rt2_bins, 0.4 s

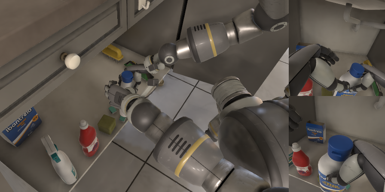R 484 -351 273, 40 38 -84, 69 -72 0, 39, tips 12 14 105, 17 65 105, 3 66 106, -11 66 102, -23 61 92. L 502 -280 362, -32 -73 -60, -89 45 -7, 53, tips 13 -7 105, 18 -72 105, 3 -73 105, -10 -72 102, -23 -73 92. Camera 560 159 869, -17 -60 -78, -97 22 5

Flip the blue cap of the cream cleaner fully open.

0 125 143 129 128 129 139 179 128 128 128 128 128 128 128 128 128 128 128 128 128 128 128 128 128 128 128 128 128 89 128 128 128 128 128 128 128 128 128 128 128 128 128 128 128
